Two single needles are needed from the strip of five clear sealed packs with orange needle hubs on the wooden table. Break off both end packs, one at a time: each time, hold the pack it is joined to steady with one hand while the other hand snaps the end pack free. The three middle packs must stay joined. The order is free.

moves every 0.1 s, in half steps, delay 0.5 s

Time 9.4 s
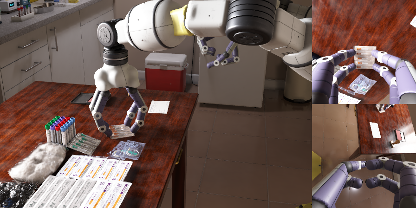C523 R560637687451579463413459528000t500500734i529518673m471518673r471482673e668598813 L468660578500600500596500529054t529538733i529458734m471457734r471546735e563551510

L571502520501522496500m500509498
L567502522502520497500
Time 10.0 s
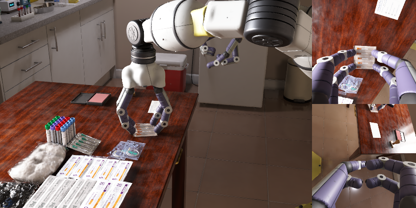C523 R560637687451579463413459528000t500500734i529518673m471518673r471482673e668598813 L490660581499600499600501509054t529538733i529459734m471457734r471546735e571550499

L550502540502516497500
L549502544501512498500
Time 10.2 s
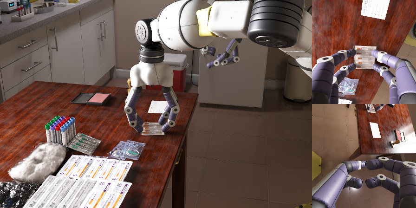C523 R560637687451579463413459528000t500500734i529518673m471518673r471482673e668598813 L498660584499600500600501500054t529538733i529459734m471458734r471547735e573550495

L550502547501508498500
L547502553501506498500
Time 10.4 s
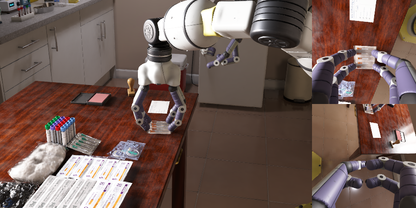C523 R560637687451579463413459528000t500500734i529518673m471518673r471482673e667598813 L504660587499600499600501492054t529538733i529459734m471458734r471547735e574549495

L545502553504506498500
L541500558
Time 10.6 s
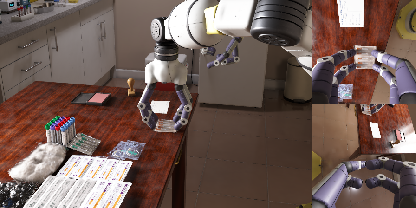C523 R560637687451579463413459528000t500500734i529518673m471518673r471482673e667598812 L510660591499600499599501485054t529538733i529459734m471458734r471547735e574548496

L537500557501502498500
L530500559
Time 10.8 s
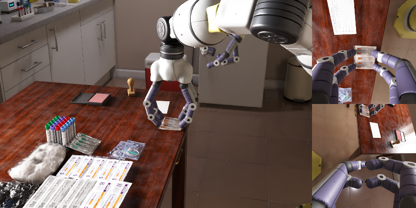C523 R560637687451579463413459528000t500500734i529518673m471518673r471482673e667598813 L514660594499600499598501482054t529538733i529459734m471458734r471547735e574547497

L528500561
L526500561
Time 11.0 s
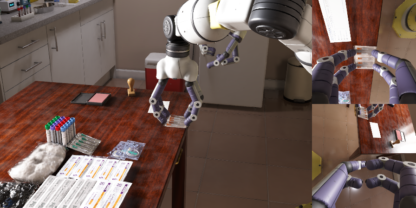C523 R560637687451579463413459528000t500500734i529518673m471518673r471482673e667597812 L519660600499600499598501480053t529538733i529459734m471458734r471547735e573544501

L524500563
L522502566e476506540
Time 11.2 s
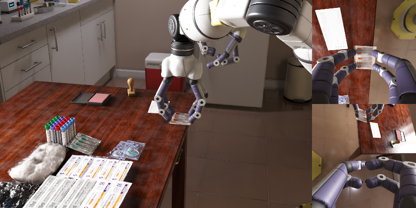C523 R560637687451579463413459528000t500500734i529518673m471518673r471482673e667597812 L525660607499600499598501478053t529538732i529459734m471464732r471544735e572541507

L519500566e468524531
L513502567e463530534
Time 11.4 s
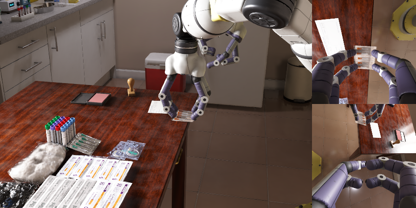C523 R560637687451579463413459528000t500500734i529518673m471518673r471482673e667597812 L528660614499600498597500478053t529538732i529459734m471465732r471544735e570538513

L511500570e458538533
L507502572e456544536
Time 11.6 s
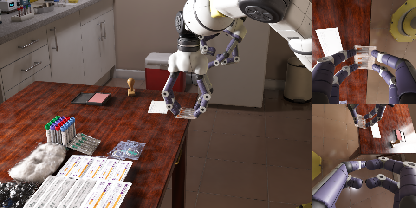C523 R560637687451579463413459528000t500500734i529518673m471518673r471482673e667597812 L530660620499600499598500478053t529538732i529459734m471465732r471544735e569535519

L504502572e466528547
L502500555e482510539
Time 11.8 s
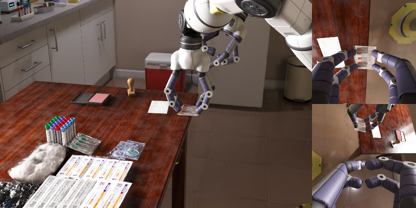C523 R560637687451579463413459528000t500500734i529518673m471518673r471482673e667598812 L533660627499600499598500478053t529538732i529459734m471465732r471544735e566537524

L502500527e493502515
Le499502494
